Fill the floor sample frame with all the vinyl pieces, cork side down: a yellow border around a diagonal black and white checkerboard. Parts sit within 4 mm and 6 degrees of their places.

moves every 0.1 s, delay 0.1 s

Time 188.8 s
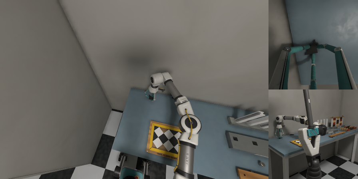C556 R544713366500600500428500431030t500480700i519511699m480512700e578639282

R499495499t500505499i497498499
R499487499t500504499
R500478497
R503470494
R512463484500501500500
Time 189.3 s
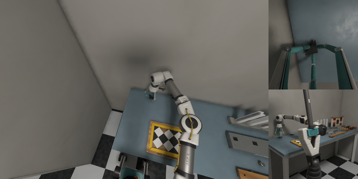C556 R545707365500600500428500431030t500481700i518511699m480512700e578637281

R524458470500502500500
R537462455500504500500
R546473444500505500500e563481459
R551486439499505500500e566489451
R552494437499505500500e563495448
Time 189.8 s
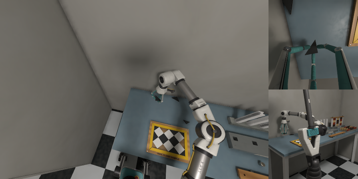C556 R558694350500600501425501434030t500481700i518511699m480512700e594629271

R553498436499506500500e560501444
R553499436499506500500e555503441
R553499436499506500500
R552499436499505500500
R552499436499505500500
